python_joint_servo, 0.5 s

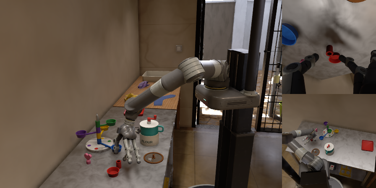R joints -51 76 -55 103 -55 -59 14, 662 129 79, 31 18 -93, -49 87 0, 63, tips 0 -44 175, 30 124 157, 0 42 178, -30 125 157. Torso joints 913. Base. Camera 708 1321 802, -13 -94 -30, -99 15 -2
arm.servo_j([-0.896, 1.328, -0.957, 1.806, -0.957, -1.029, 0.248])
arm.gripper.move(0.063)
arm.move_thumb(0.000, -0.044, 0.175)
arm.move_index(0.030, 0.124, 0.157)
arm.move_middle(0.000, 0.042, 0.178)
arm.move_ring(-0.030, 0.125, 0.157)
torso.move(0.913)
base.move(0.000, 0.000, 0.000)

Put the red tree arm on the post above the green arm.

arm.servo_j([-0.877, 1.371, -0.926, 1.753, -0.941, -0.997, 0.251])
arm.gripper.move(0.038)
arm.move_thumb(0.000, -0.031, 0.176)
arm.move_index(0.030, 0.124, 0.158)
arm.move_middle(0.000, 0.029, 0.178)
